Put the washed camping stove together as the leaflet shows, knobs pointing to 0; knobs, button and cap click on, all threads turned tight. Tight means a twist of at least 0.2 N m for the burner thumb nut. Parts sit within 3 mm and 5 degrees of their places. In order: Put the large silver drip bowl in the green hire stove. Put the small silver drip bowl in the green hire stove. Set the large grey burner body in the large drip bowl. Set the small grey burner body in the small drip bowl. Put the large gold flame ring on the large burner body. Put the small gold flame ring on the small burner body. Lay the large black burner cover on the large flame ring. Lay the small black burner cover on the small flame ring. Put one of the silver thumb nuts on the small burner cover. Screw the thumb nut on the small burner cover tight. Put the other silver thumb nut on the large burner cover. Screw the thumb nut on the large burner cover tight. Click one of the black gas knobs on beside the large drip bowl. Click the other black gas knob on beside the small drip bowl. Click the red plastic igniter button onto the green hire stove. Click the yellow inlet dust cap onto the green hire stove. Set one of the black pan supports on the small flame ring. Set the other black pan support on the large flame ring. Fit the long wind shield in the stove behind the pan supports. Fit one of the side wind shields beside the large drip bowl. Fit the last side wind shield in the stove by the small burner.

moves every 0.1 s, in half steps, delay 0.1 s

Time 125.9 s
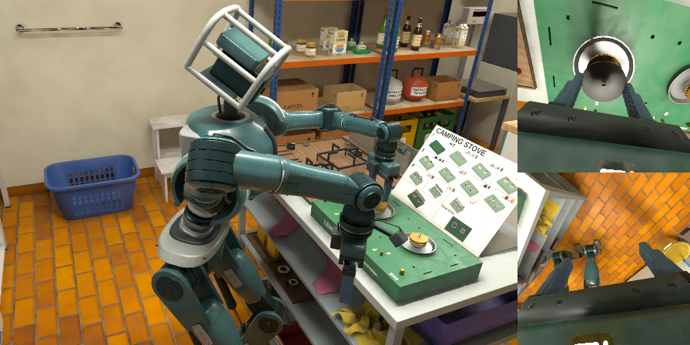C527 R553659438501600500474500403110e484582416 L603679570499600500536500407066e567639634

L502502500
L502508502500500498500
L502510502
L502510502
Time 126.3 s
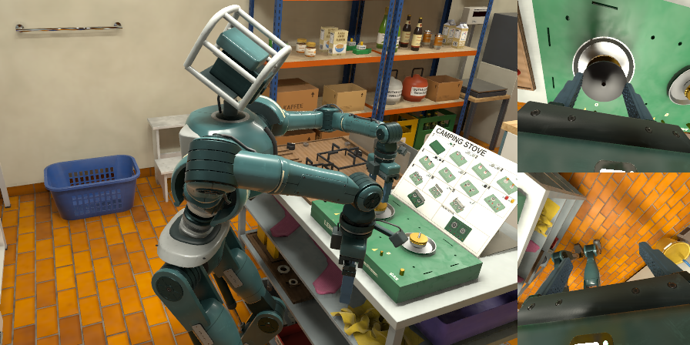C527 R553659438501600500474500403110e484582416 L604681570500600500536500407066e567640635

hold
L500504500
L498504500
L498510500
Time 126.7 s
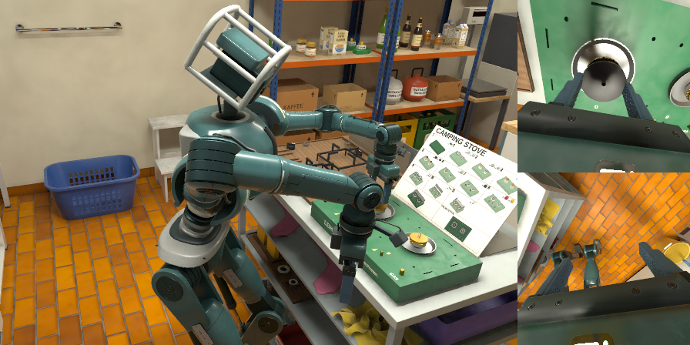C527 R553659438501600500474500403110e484582416 L604682570500600500536500407066e567640635

L500514500
L500518502
L500518500
L500518500
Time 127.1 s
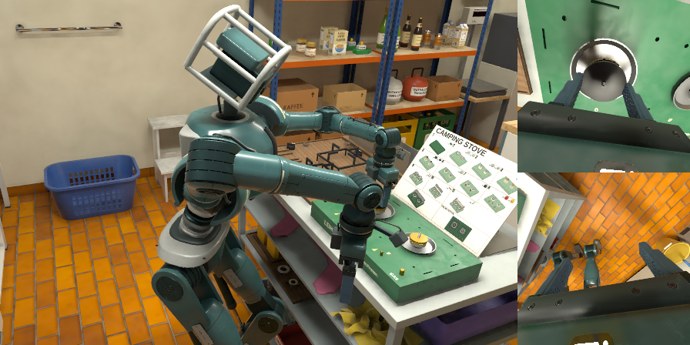C527 R553659438501600500474500403110e484582416 L604685570500600500536500407066e566641635

hold
L500504500
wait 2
L500502500500500500511
hold
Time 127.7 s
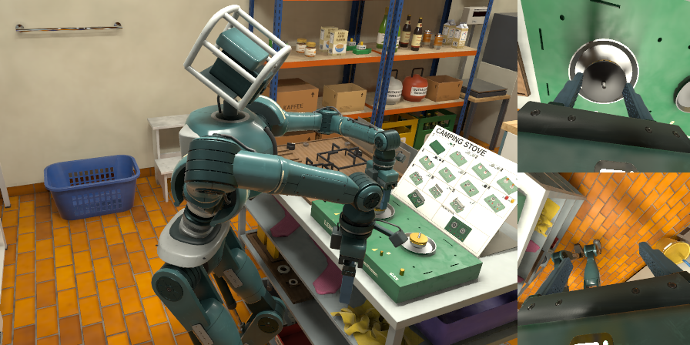C527 R553659438501600500474500403110e484582416 L604686570500600500536500407069e566642635

hold
hold
L498486502
L498462509500498500500
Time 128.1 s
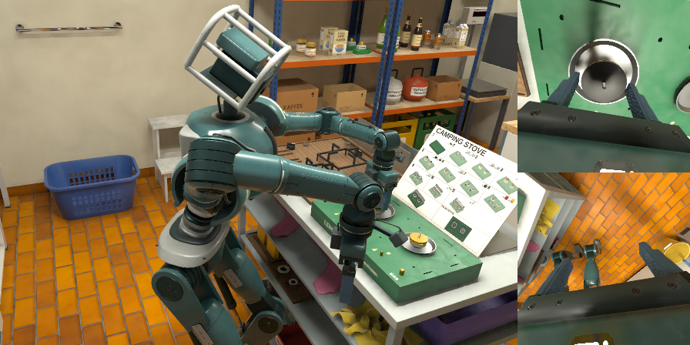C527 R553659438501600500474500403110e484582416 L604686570500600500536500407077e566642635

L490452531500490500500
L476464564500478500500
L463480593500470500500
L459494606500466500500
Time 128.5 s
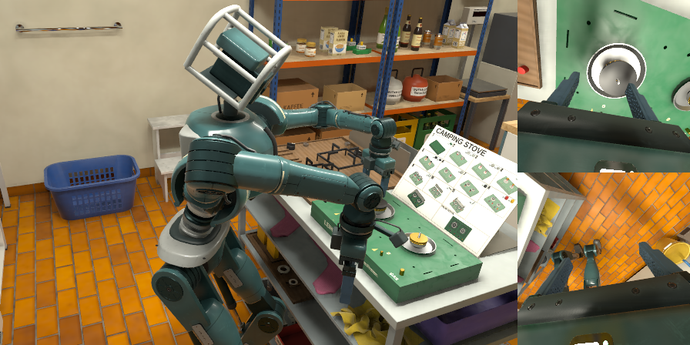C527 R553659438501600500474501403110e484582416 L599678582501600500548499413077e558638644

L458498608500466500500
L458500608500466502500
L457500606500466502500
L457500606500466502500
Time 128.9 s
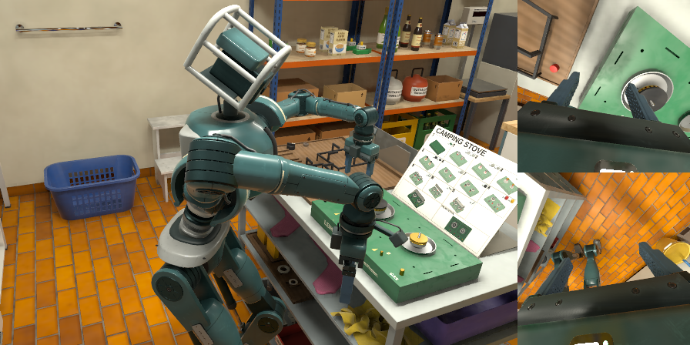C527 R553659438501600500474501403110e484582416 L591678605501600500569499427077e538631659

L460500608502466500500
L460500608502466500500
L458500608500464502500e402462519
L458500608500464502500
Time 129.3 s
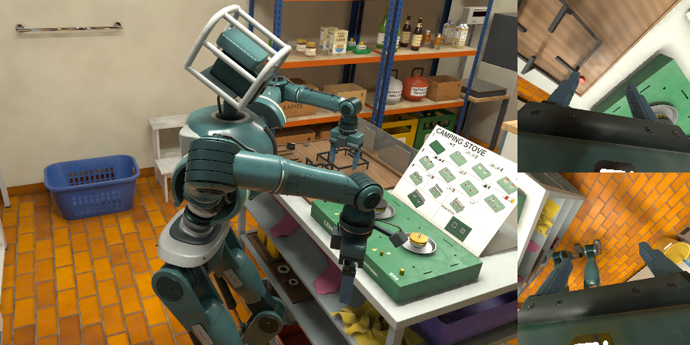C527 R553659438501600500474501403110e484582416 L582678627500600500585500447077e517622665

L460500608500466500500
L460500608500466500500
L460498608500466500500
L458500608500466500500e442486493
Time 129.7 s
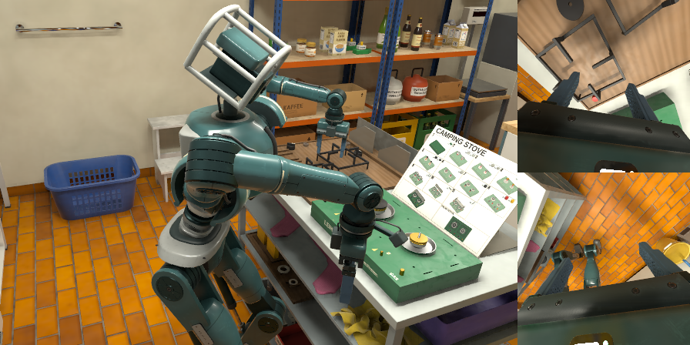C527 R553659438501600500474501403110e484582416 L574678650501600500595499469077e500616665

L459508606500466502500
L461524601502466500500
L466550586502472500500
L476576564500480500500
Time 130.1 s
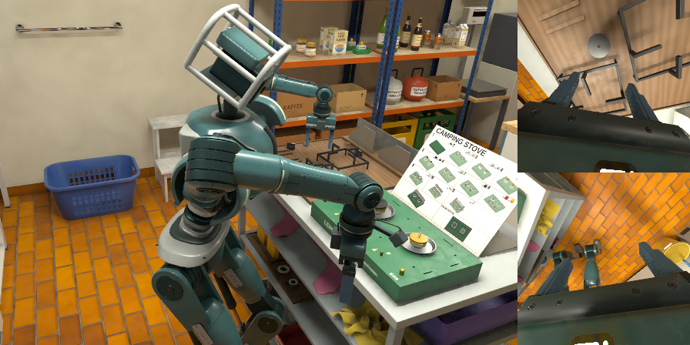C527 R553659438501600500474501403110e484582416 L565683670501600500600499492077e492614664

L485584538500488502500
L495574515
L499548504
L500522500
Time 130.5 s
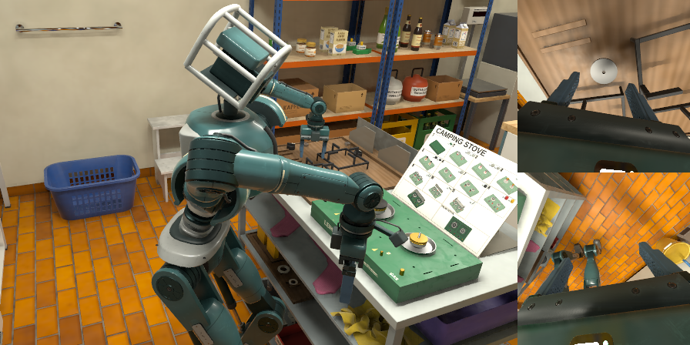C527 R553659438501600500474501403110e484582416 L564698676499600500600501498077e495615664

hold
hold
hold
L500520500500500500486
L498538500
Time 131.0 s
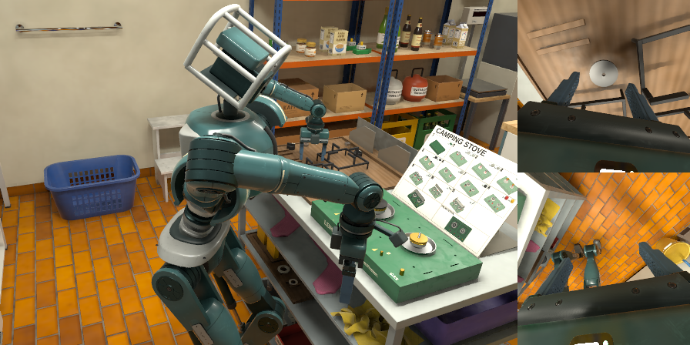C527 R553659438501600500474501403110e484582416 L564699676500600500600500497077e495616665

L498546500e513516504
L500538500
L502522500
L500506500
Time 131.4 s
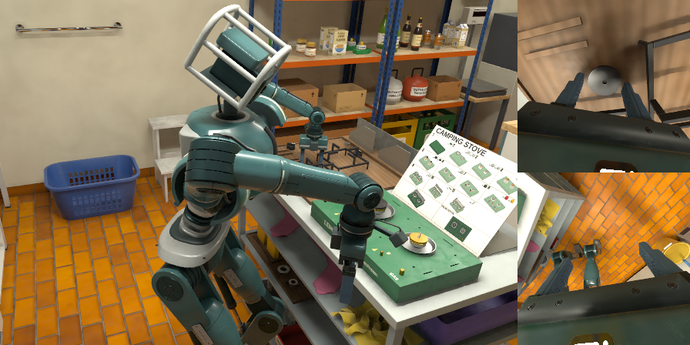C527 R553659438501600500474500403110e484582416 L563708676500600500600500497063e498618665

hold
hold
L500500500502500500460
L500500500502500500460
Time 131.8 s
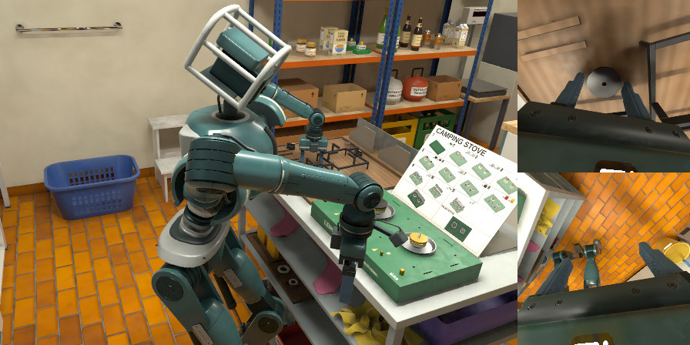C527 R553659438501600500474500403110e484582416 L563708676500600501600500497057e498618665

L500500500500500500460
L500500500500500500460
L500496500500500500490
L500474500500500500490
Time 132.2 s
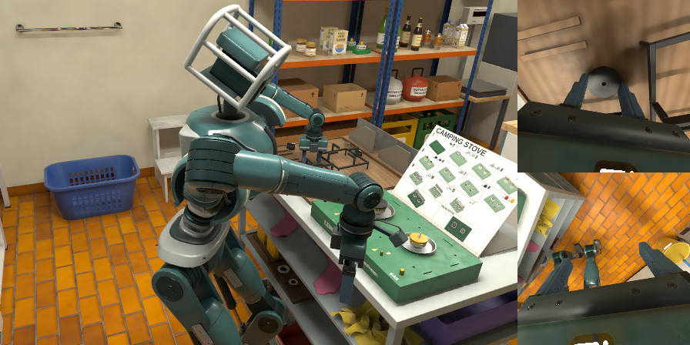C527 R553659438501600500474500403110e484582416 L563708676500600501600500497049e497618665

L502448500500500500490
L503420495
L505404485500502500500
L512402467500504500500
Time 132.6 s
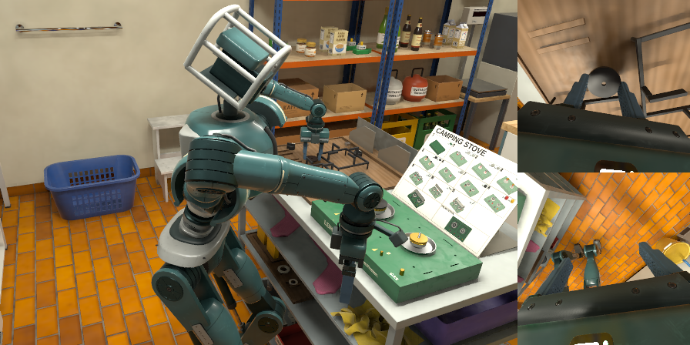C527 R553659438501600500474500403110e484582416 L564693674500600501600500497049e493615664

L522412445498508500500
L532436423498510500500e515506503
L537460407500514500500
L541480398500514500500
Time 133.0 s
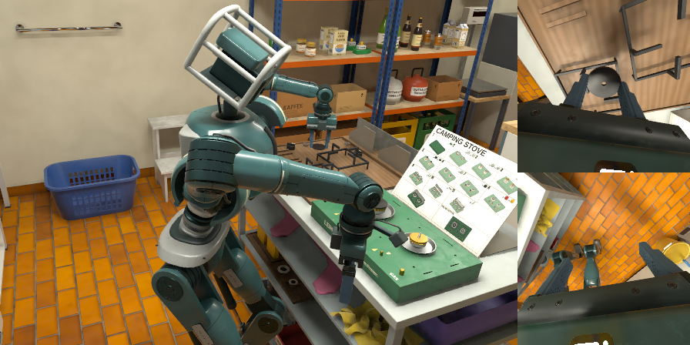C527 R553659438501600500474500403110e484582416 L570678660500600501599500490049e495615664

L541494396498514502500
L543500394498514500500
L543500396500516500500
L541500396500516500500
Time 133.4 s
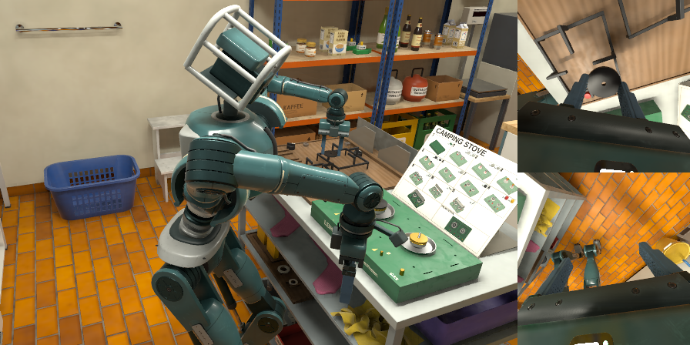C527 R553659438501600500474500403110e484582416 L578677638500600501598500480049e509618666

L543500394500514500500
L543500394498514500500
L541500396498514500500
L541500396500514498500
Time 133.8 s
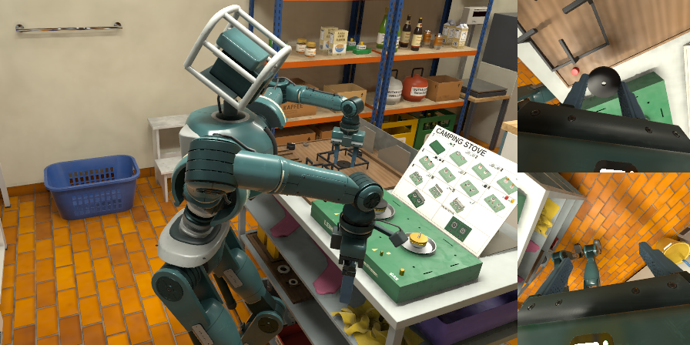C527 R553659438501600500474500403110e484582416 L587677616499600500595501469049e529627663

L543500396500514498500
L543500396500516500500e604534445
L543500396500516500500
L543498396500514498500
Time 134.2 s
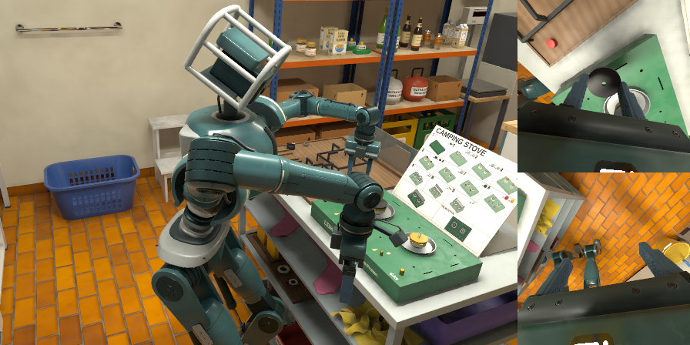C527 R553659438501600500474500403110e484582416 L596677594500600501591501459049e550635652

L541500394498514500500
L541500396500514500500
L541500396500514500500
L543500396500514498500
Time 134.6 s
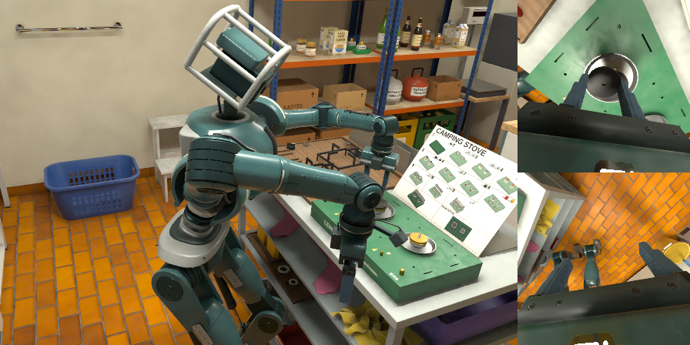C527 R553659438501600500474500403110e484582416 L604677572499600501587501450049e567640635

L543500394500516498500
L543500394500516498500
L543500396498514498500e543490404
L541500396498514498500
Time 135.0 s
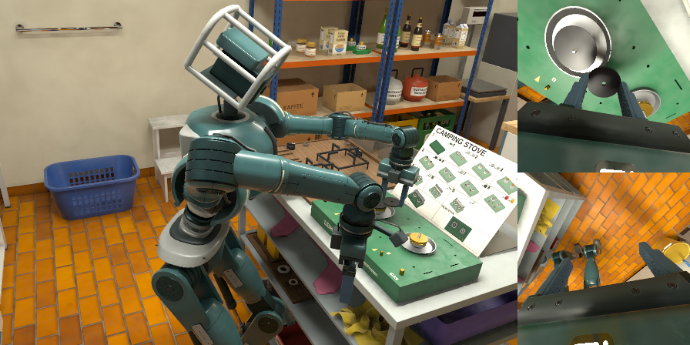C527 R553659438501600500474500403110e484582416 L613677550499600501581501441049e578640614

L543498396500514498500
L541500398500514498500
L539502407500514500500
L529510431498510498500
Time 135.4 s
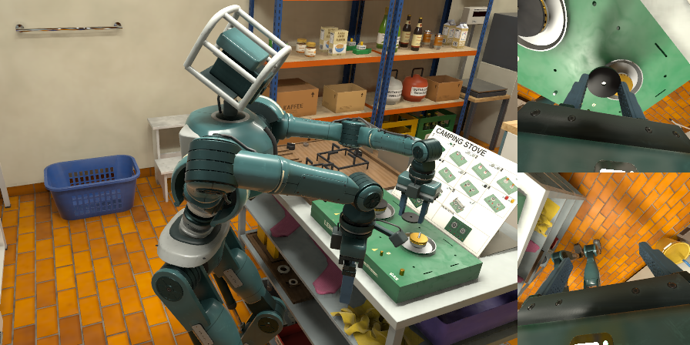C527 R553659438501600500474500403110e484582416 L621677529499600501575502433049e582637591

L520520455498506498500
L511518482
L505508495
hold
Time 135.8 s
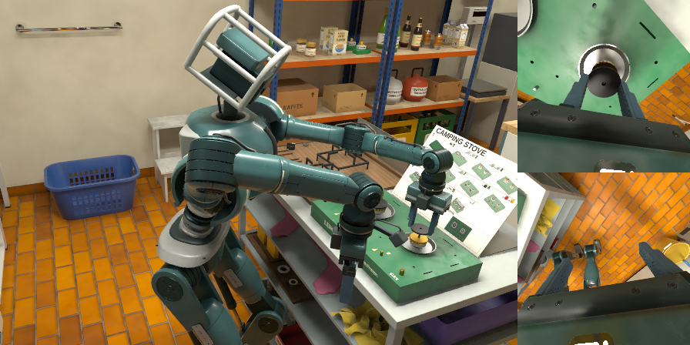C527 R553659438501600500474500403110e484582416 L624680523500600500573500431049e582637585

hold
hold
L500504500
L500508498
L500512500
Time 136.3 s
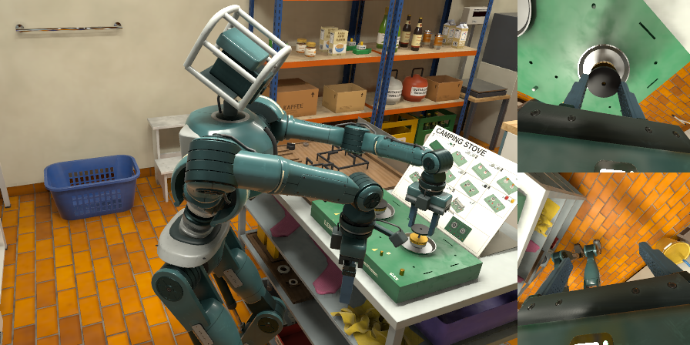C527 R553659438501600500474500403110e484582416 L624681523500600500573500432049e582638585

L500512500
L500516500
L500518500
L500518500
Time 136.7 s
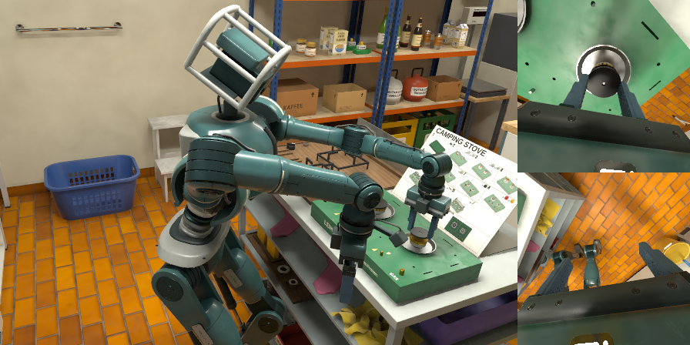C527 R553659438501600500474500403110e484582416 L624684523500600500573501432049e582639585

L500516500
L500512500
hold
hold
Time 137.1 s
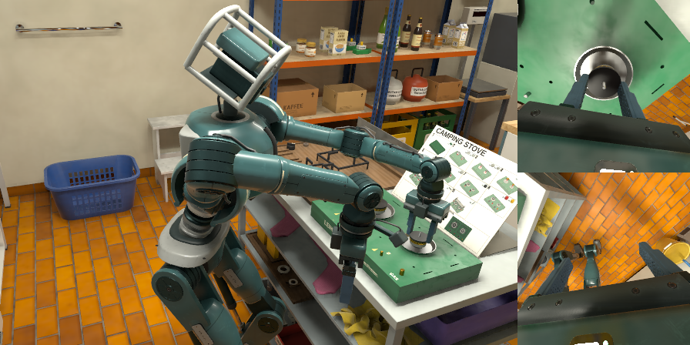C527 R553659438501600500474500403110e484582416 L624687523500600500573500432049e582641585

L500500500500500500511
hold
hold
hold
L498496500
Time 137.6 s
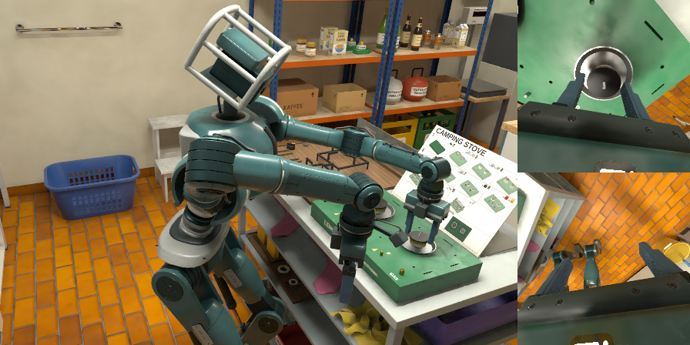C527 R553659438501600500474500403110e484582416 L624687523500600500573500432060e582641585

L497474505
L495452515
L480452547e502482555
L467470580e497494590
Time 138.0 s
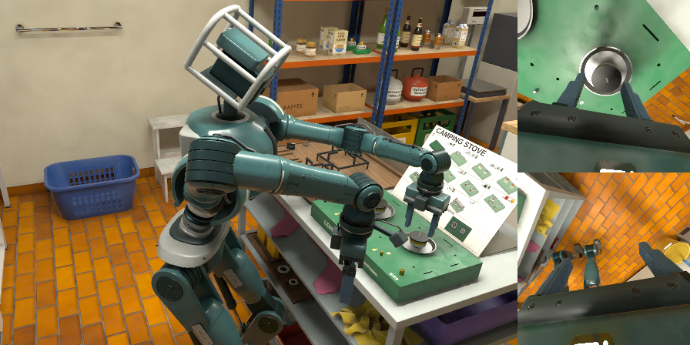C527 R553659438501600500474501403110e484582416 L622679527500600500573500431060e582638590

L459486602e487504612
L453496607500500502500
L453500607
L453500607
